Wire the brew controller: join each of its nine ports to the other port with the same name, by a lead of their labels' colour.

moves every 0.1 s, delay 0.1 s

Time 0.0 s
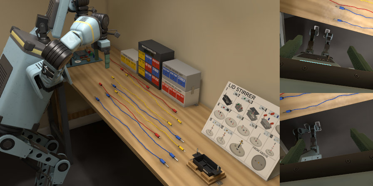C528 R450658618500600500553499415110e413620553 L416651698500600501553501415110e370622754

hold
R500497500e507503497 L500497500e505504501
R499490499e516506495 L499490500e513508502
R500482499e519502494 L500482500e517506500
R500476499500500499500e515494497 L500476500501500499500e514498497
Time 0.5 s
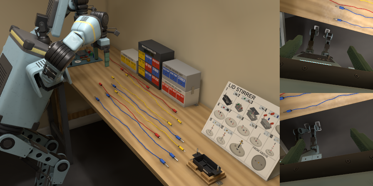C528 R450654618500600500553500415110e416621552 L416647698500600501553501415110e373623754

R499475500e510488499 L499475499e507489495
R499477500e507486499 L499477500e501483496
R500479500e505484499 L500479500e498480498
R501480500e503482499 L500480500e497479498
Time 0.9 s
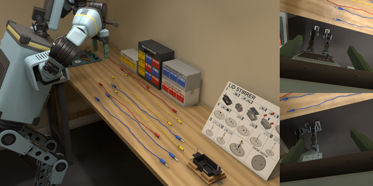C528 R450644618501600500553499415110e421617551 L416636698501600501553501415110e376619753

R501482500e503482499 L501482500e497480499
R501487501500500501500e505484498 L501488501499500501500e497483501
R501496501e505492499 L502496501
Re503499500 L502502501
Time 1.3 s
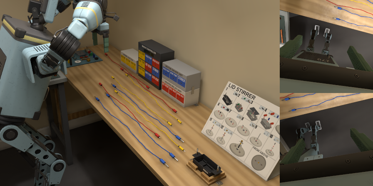C528 R450637618501600500553499415110e422609551 L416630698500600501553500415110e375611752

hold
hold
R499499500
hold
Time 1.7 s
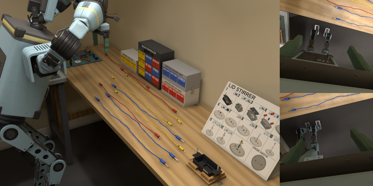C528 R450638618500600499553499415110e423609551 L416631698500600500553500415110e375611753

R501500500 L500499500
R502500498500501500500
R503501496501503500500
R503503494501504500500
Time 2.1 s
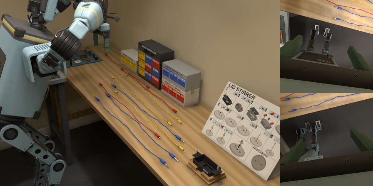C528 R451638618500600500552499414110e423609551 L416630698500600500553500415110e375611753

R505504493501505500500e497505494
R507505491501506500500e496505493
R508506490502508499500e497509491
R508508488502509499500e497511490
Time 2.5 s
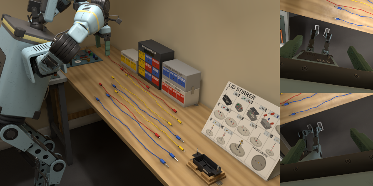C528 R453640614501600502544501410110e423612548 L416630698500600501553500415110e375610753

R509509487502510500500e497512490
R510511486502510500500e498514490
R510513486502511500500e498516489
R511515486503512501500e498518489
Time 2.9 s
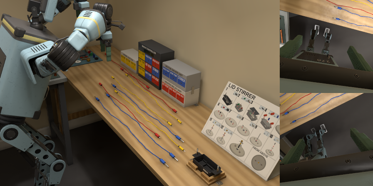C528 R457644608502600505530504405110e422617544 L416630698500600500553500415110e375610753

R511517486503512501500e499520490
R511519488503512501500e500522490
R511521490503512502500e502522491
R511523491503512502500e503523493
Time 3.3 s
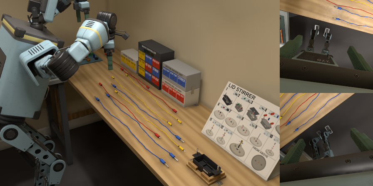C528 R462652603501600510512509401110e421626539 L416630698500600500553500415110e375611753

R511525494502511502500
R511527497502511502500
R511527500502510502500e508526498
R510528504501509502500e511526501
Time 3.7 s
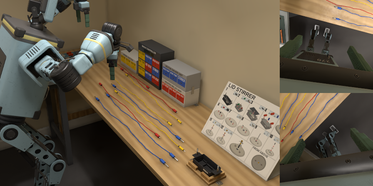C528 R467664600500599513495513401110e423637536 L416630698500600501553500415110e375611753

R510528508501509502500e513524504
R509527512501508502500e515524506
R508527516500507502500
R508526519499506501500
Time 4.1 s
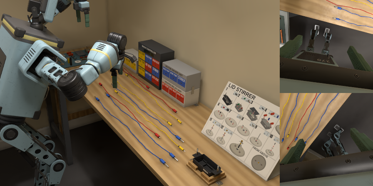C528 R471676604498599515482514403110e429648538 L416630698500600501553500415110e375610753

R508524522498505500500e519519514 Le500500500
R507522524498504499500e519514515
R506521528498504498500e520511517
R505520529497503498500e521509520
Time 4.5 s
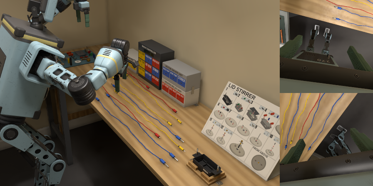C528 R474686614499599512475512404110e437656543 L416630698500600501553501415110e375610753

R505515528496502497500e521505521
R504513528495502496500e520502521
R503511528495502494500e519498522
R503508527495501493500e518496523
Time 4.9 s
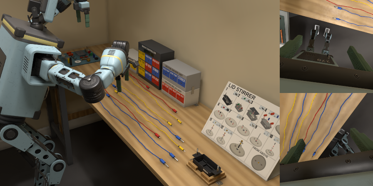C528 R476693627505600506472507404110e446659553 L416630698500600501553501415110e375611753

R504507525495501493500e517494523
R504505523495501492500e515490522
R504503521495501491500e513487521
R505501519495501490500e512486522
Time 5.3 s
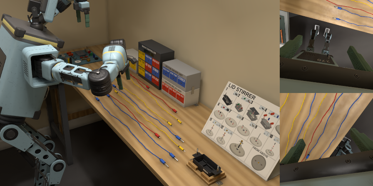C528 R478695637516599498471503404110e453656563 L416630698500600501553501415110e375611753

R505500517495501489500e510484520
R505498515495500489500e509484520
R506496513496500489500e507484519
R507496510496501490500e505482516
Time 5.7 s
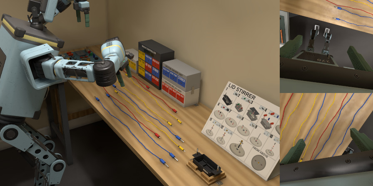C528 R480695644532594490471500404110e458649572 L416631698500600501553501415110e375611753

R507493508496501490500e504479515
R506495507496501490500e503484515
R507495506497501490500e502485512 Le500500500
R507493504498501491500e500484510
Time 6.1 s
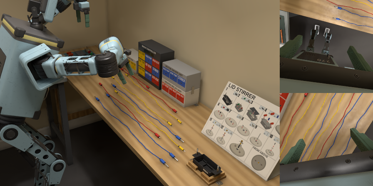C528 R483693648546588484469499405110e460642579 L416630698500600501553501415110e375611753

R506494502497501492500e500486509
R506494502497501493500e500487509
R505495501498500494500e499489507
R504495501499500494500e499491504
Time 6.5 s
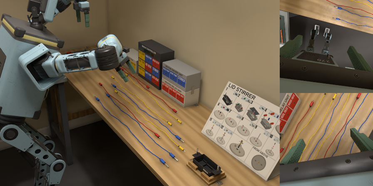C528 R486690649555581480468499405110e460635583 L416630698500600501553500415110e375610753

R503496500499501495500e499492504
R503496500499501497500e499493504
R502499500499500498500e499495503
R501499500e499496501
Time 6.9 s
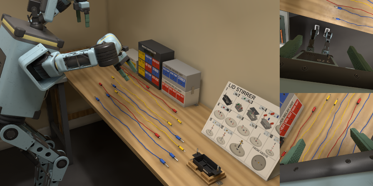C528 R487688649560577479467500406110e460632585 L416630698500600501553500415110e375611753

R500500500
hold
hold
hold
B508498505
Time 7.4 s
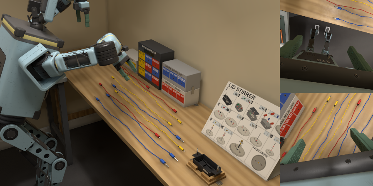C528 R487688649561577479467500405110e459631585 L416630698500600501553500415110e375610753

B522494514
B537489524
B547487530
B551486532
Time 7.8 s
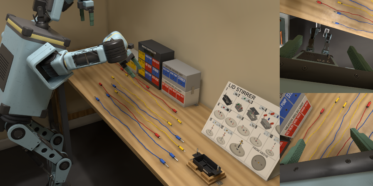C528 R498688660562576482472500404110e470631593 L424630705500600501557500418110e379610757

B547487530
B537489524
B522494515
hold
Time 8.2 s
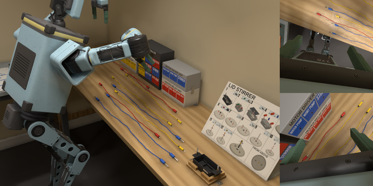C528 R516689680563577487480500402110e495631611 L440631719500600500564500423110e390610766

hold
hold
hold
hold
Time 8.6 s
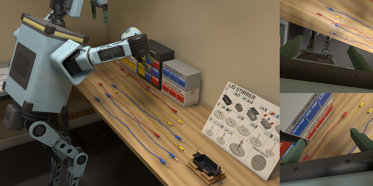C528 R515688680563576487481500402110e497631613 L438630718500600501564500423110e390610767

hold
hold
hold
hold
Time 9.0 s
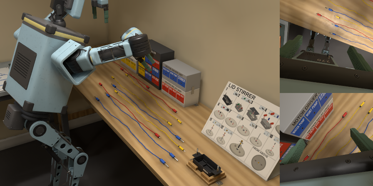C528 R516688680563577487481500402110e497631613 L439630719500600501564500423110e390610767

hold
R500504505500500500460 L498507507500499500460e492498507
R499508510500501500460 L494515514501498499460e483497515
R498512516500503499460 L490522521502494497460e474495521
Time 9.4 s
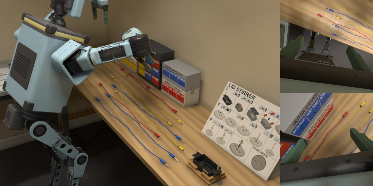C528 R516689681563577487480500402102e497631614 L438632720500600501565501424096e389610768

R498514520500504499460 L489527525504490495460e472498523
R497516521500505499460 L488530528506487494460e473504524
R498517521500506499500 L488532529507486494468e476508523
R498517522499506499500 L488531529507485495500
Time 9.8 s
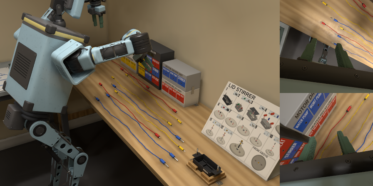C528 R515696689563576483474500404044e498632625 L433645732507599509576500435038e378610778

R498517522499506499500 L488531529507484495500
R498518521500506499500 L488533529508484495500
R498517521500506499500 L488532528508485495500
R497517522500506499500 L488532528508485496500
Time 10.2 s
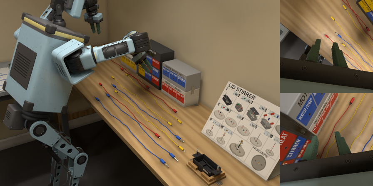C528 R514703699562574476465500406040e498636639 L428659744511597522589500454028e369614786

R497518522500506499500 L488532529509485497500e487508510
R498518521500506499500 L488532529509485497500e490507507
R498518521499506498500 L488532528509485498500
R498518521499506498500 L487533527509484498500
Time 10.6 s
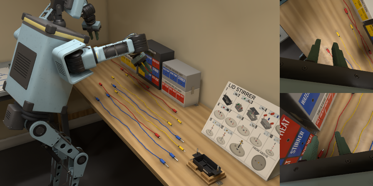C528 R513711708561573470456500410040e495642653 L423673757509592537597500476028e363618791

R498520521500506499500 L488534528510484499500
R498520520500506499500 L488533528510485499500
R498520520499506499500 L489533526509486500500e502506502
R498520518499505499500 L490532524508488500500e503500499
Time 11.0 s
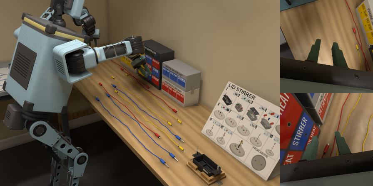C528 R512720717559572463448500415040e490650665 L417687769501586551600500499028e363624794

R498519516500504499500 L491529521506491500500e502504501
R499517511 L493524515503495500500
R499514508 L496519509501498500500
R500508504 L498510504
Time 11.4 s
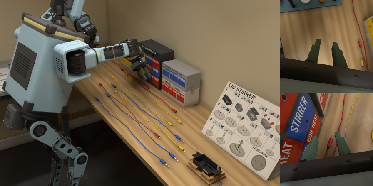C528 R512728723558571460443500418040e484657674 L414699777494582557599500510028e363627795

hold
L500500499
hold
hold
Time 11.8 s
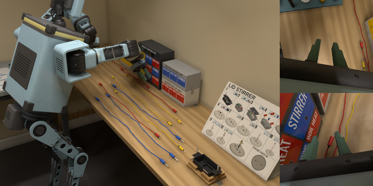C528 R512729724558571460444500417040e483659675 L413701777494582557599500510028e363628795

hold
R503508495500501500483
R505516490500503500500
R506521489500504500500
R505521492500503500500
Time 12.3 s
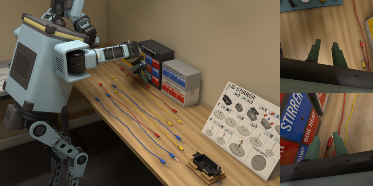C528 R513732722558571459442500419025e484661674 L413701777494582557599500510028e363628795

R503520494500502500500
R502516497
R501512499
R499508500500501501500
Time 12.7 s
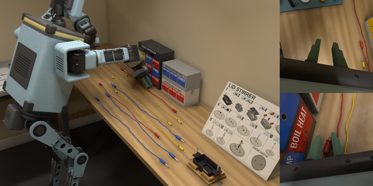C528 R515740719556571457439500421023e484666674 L413701777494582557599500510028e363628795

R493505502501506502500
R487502505503510503500
R487500506504512504497
R489500505504512504500
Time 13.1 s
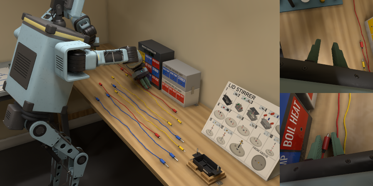C528 R512743720551573454433500426023e482668676 L413701777494582557599500510028e363628795

R493500502504512504500
R495500501504511503500
R497500501502507502500
hold
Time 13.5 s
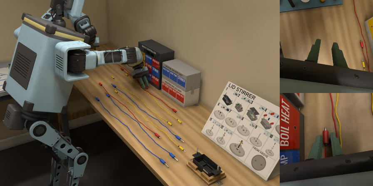C528 R508743721538578451421500439020e480669677 L413701777494582557599500510028e363628795

hold
R500500500500500500500
R500500500500500500479
hold
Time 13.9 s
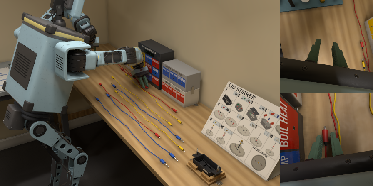C528 R508743721536579450420500441020e480670678 L413701777494582557599500510028e363628795

hold
hold
hold
hold
R499491500
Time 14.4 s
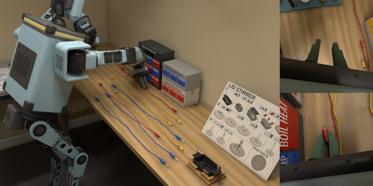C528 R508743721536579450420500441012e480670678 L413701777494582557599500510028e363628795

R497481500500501500500
R492473500500504500500
R485471498500507500500
R475476498500512500500e500481502
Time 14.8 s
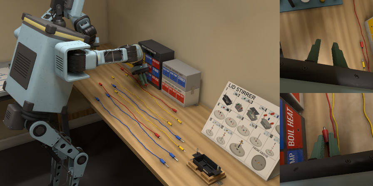C528 R506736721535579450418500443012e481666677 L413701777494582557599500510028e363628795

R466484498500516500500e496482507
R461493499500518500500e492486510
R462502499500519501500e491492510
R468513500500515501500e491502509
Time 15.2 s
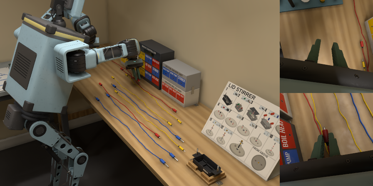C528 R493729720524579444408501461012e480658679 L413701777494582557599500510028e363628795

R476523500500511501500
R486525500500506500500
R494524500
R498519500
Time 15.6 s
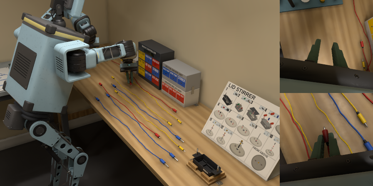C528 R482736720513579441402500478012e477662682 L413701777494582557599500510028e363628795

R500513500
R501506500
hold
hold
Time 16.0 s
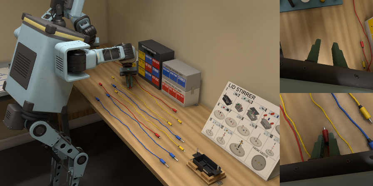C528 R482743720513579441402500478012e476666683 L413701777494582557599500510028e363628795

hold
R500500501500500500516
hold
hold
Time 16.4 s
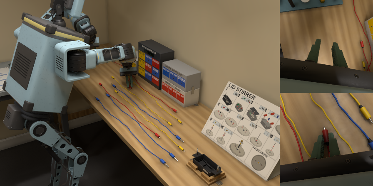C528 R482743720514579441402500478019e475666683 L413701777494582557599500510028e363628795

hold
R500499501
R499492506
R498484509 L500499500
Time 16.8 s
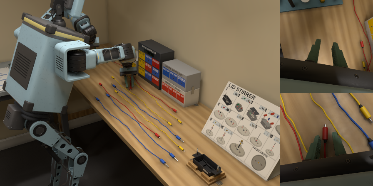C528 R482742721514579441402500478028e475666683 L413701777494582557599500510028e363628795

R500482499 L502497496
R505483483500499500500 L504495491500499500500
R511487465500498500500 L506497486500498500500
R515491454500498500500 L507502483500497500500
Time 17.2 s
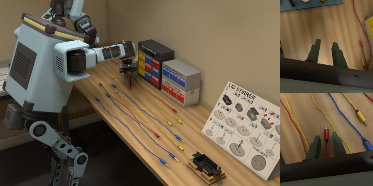C528 R482736720514579441403500477028e478661681 L414700776494582557599500511028e365628794

R515494449500497500500 L507507482501496500500
R515495449500497500500 L507509483501495500500
R515496449499497500500 L507509484500495500500
R515496449499496500500e519487456 L507510484500495500500
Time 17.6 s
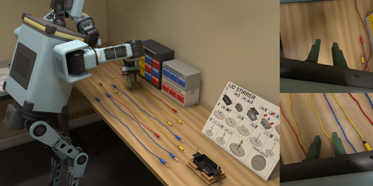C528 R488732699517580442404501473028e492654662 L417702768491581557599500516028e374629791

R514497449499496500500e516487455 L507510483501495501500e524504488
R515498449500497500500e513489454 L507511483501495501500e524497484
R515498449500497500500 L507511483500496500500e522494481
R515498449499496500500 L507512483500496500500e520499484
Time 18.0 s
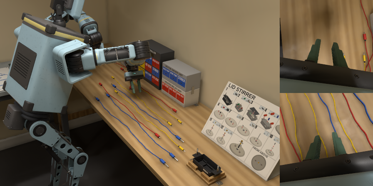C528 R495731676520579443405501468028e499649642 L420706761486581557597500524028e384630785

R515498450499496500500 L506512484500495500500
R515499450500497500500 L506512484500495500500
R515500449500497500500 L507512484501495500500
R515500449499496500500 L507513484501495500500
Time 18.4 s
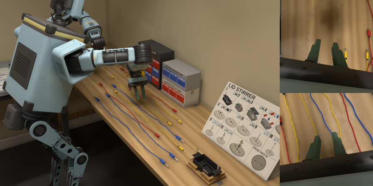C528 R501730654523579444407500462028e501647620 L423712754482581556595500531028e392632779

R515500449499496500500e489508441 L507513484500495500500
R514500449500496500500e482516436 L506513484500495500500
R514501449500496500500e476519436 L506514484501495501500
R515500449500497499500e471517441 L507513484501495500500
